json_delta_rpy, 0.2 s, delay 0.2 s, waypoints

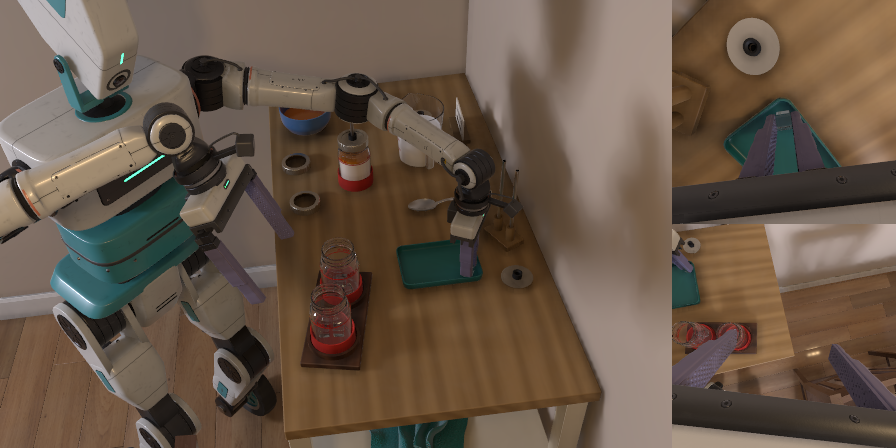R 518 -51 372, 38 18 -90, 43 -90 0, 128. L 594 404 30, 0 0 -100, 28 -96 0, 21. Base. Camera 1151 -548 1163, -52 53 -67, 76 64 -8

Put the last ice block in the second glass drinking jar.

{"right": {"position": {"x": 0.4, "y": -0.1, "z": -0.1}, "rotation": {"roll": 0.0, "pitch": 0.2, "yaw": -0.1}}, "left": {"position": {"x": -8.7, "y": -24.3, "z": 48.5}, "rotation": {"roll": 0.0, "pitch": -0.2, "yaw": 0.6}, "grip": 0.00}, "base": {"forward": -0.6, "left": 0.0, "turn_left": 0.0}}
